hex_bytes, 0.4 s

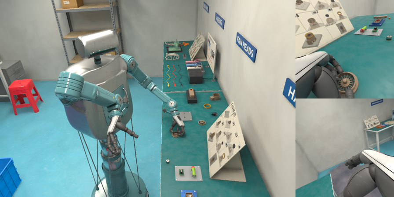R -136 652 753, 65 55 -53, -66 6 -75, 96, tips 15 -12 123, 21 106 124, 4 106 125. L 129 1042 1270, -34 86 -38, -76 -1 65, 28, tips 16 -17 107, 16 -77 108, 6 -44 72. Base. Camera 1045, -3 50 87, 100 7 0

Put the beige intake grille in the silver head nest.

8008008008008008000008008008008008008008008008008178017D8800800800DDB8037DE7FA8018217F08007FE7BD800800800
